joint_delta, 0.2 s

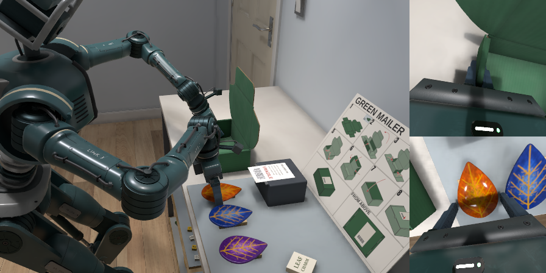R joints 75 46 -83 107 71 -85 62, 475 -186 816, 17 0 -99, -2 -100 0, 97. L joints 93 36 -112 98 54 -57 78, 575 158 808, 55 -1 -84, -1 -100 1, 9. Torso joints 310. Base. Camera 267 -1030 1479, 18 85 -49, 98 -21 0

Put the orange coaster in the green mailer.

R500499500498499501499500 L500501501501500501500491 B500500500
